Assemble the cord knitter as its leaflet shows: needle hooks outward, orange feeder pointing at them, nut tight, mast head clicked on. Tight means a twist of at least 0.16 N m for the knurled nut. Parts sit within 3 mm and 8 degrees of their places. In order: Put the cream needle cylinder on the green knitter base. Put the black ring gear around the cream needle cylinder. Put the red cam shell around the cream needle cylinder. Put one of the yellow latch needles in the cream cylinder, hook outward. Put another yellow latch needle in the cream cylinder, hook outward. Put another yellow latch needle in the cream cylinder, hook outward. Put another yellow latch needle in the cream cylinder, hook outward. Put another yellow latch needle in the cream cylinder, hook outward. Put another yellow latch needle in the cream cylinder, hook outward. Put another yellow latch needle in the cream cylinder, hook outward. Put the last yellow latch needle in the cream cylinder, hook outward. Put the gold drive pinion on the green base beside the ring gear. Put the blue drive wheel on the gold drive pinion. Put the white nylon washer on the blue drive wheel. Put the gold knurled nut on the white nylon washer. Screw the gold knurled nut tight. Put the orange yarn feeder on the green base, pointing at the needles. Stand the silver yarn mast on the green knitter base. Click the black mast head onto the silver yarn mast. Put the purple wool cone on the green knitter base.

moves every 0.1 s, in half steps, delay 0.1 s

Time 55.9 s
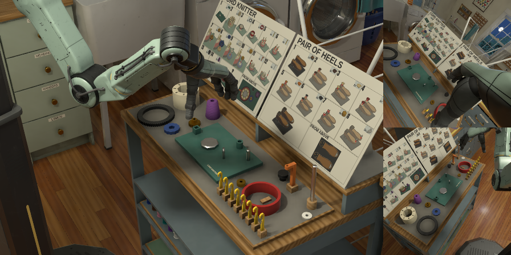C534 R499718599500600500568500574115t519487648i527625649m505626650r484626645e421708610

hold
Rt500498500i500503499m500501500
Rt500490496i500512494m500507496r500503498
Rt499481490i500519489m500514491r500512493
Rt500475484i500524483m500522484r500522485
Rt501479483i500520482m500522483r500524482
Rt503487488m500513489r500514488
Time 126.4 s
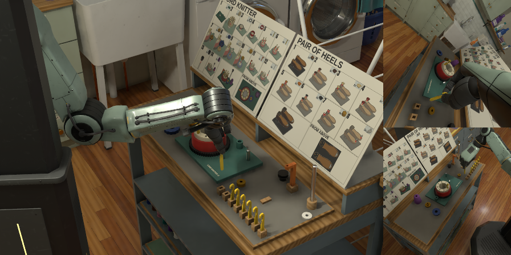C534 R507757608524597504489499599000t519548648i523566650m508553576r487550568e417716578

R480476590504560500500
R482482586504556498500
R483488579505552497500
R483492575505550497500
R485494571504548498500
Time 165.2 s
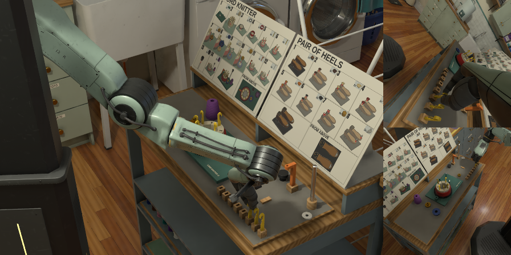C534 R526776562521597512453500588000t520544649i522566651m508552589r486548580e456690556

Rt500503499i500496498r500500499
Rt501507498i501492497m500500497r500500497
Rt502511496i502489495m500500496r500500496
Rt502513495i502492496
Rm500500496r500500496
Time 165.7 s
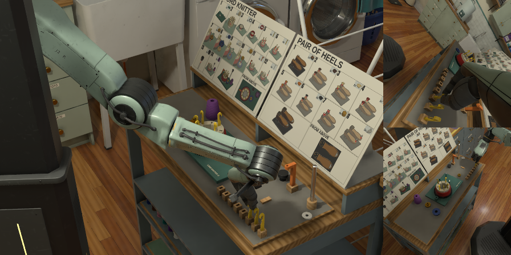C534 R526776563521597512453500588000t520544649i523562650m508552586r486548576e456690556

Rm500500496
R500482500t501510497i501490496m500500496r500500497
R500460500500502500500i501489496m500500496r500501497
R498454510500508500500
R494458523500516500500m500500496r500501497
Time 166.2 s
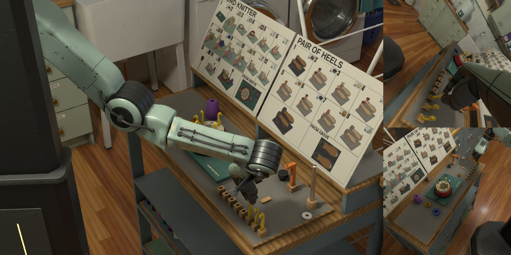C534 R526769563522597511455500589000t519546648i522565650m508552580r486549571e452694557

R492460531500520500500
R491458534500522500500m500501497r500501497
R488458542501528502500
R489456551503534501500
R486456555503536501500m500501500r500501499
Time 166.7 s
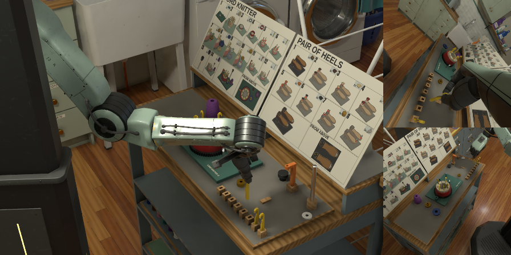C534 R523757573523597505479500598000t519546648i522565650m508553576r486550568e439705564

R485456562503540501500
R485460574502548499500
R481462580504554498500
R480466583504556498500
R480472583504556498500
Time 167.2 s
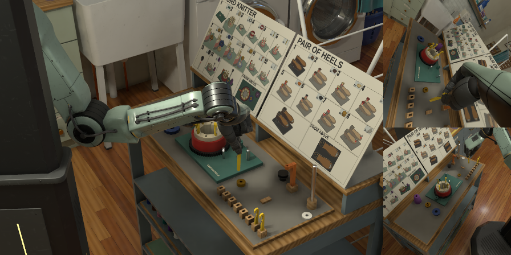C534 R519746593524597495525499597000t519546648i522565650m508554576r486551567e421715574

R483476584504556498500
R484480581502554499500
R484486576502552499500
R483488575503550496500
R485490574503550496500
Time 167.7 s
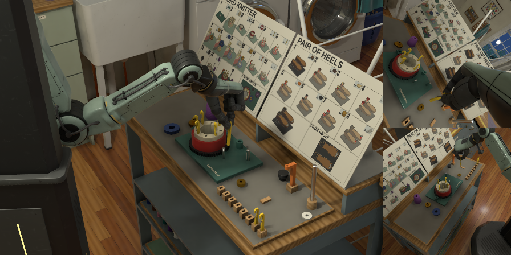C534 R514741614519597486569497572000t519546648i522565650m508554576r486551567e407719582

R485494574501550497500
R486496573501548497500
R486498573502548499500
R486500573502550499500
R486502575501552497500
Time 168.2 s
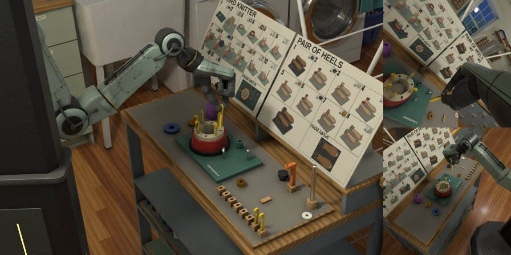C534 R509740634512597479595495532000t519546648i522565650m508554576r486551567e407718591

R486502580501554497500
R483502584501556497500
R484502585499558498500
R485518578499554498500
R487540566499546498500t503509497
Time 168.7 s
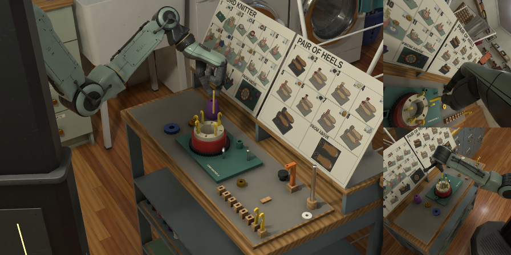C534 R504742656502597475598492479000t519546648i522565650m508554576r486551567e416711611

R491556548500534500500
R495554525502518499500
R498546505
R499524498
R499506498
